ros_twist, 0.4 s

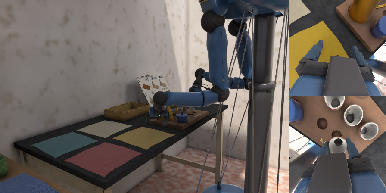R 332 -93 889, 17 20 -97, 76 -65 0, 55. L 363 305 865, 45 -50 -74, -75 -67 0, 94. Base. Camera -350 1354 1255, 59 -78 -18, -80 -60 -3

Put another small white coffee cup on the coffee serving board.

right_twist: {linear: {x: 0.017, y: 0.183, z: -0.013}, angular: {x: 0.00, y: 0.00, z: 0.00}}
right_gripper: {position: 0.051}
left_twist: {linear: {x: 0.000, y: 0.000, z: 0.000}, angular: {x: 0.00, y: 0.00, z: 0.00}}
left_gripper: {position: 0.094}
cmd_vel: {linear: {x: 0.000, y: 0.000}, angular: {z: 0.000}}
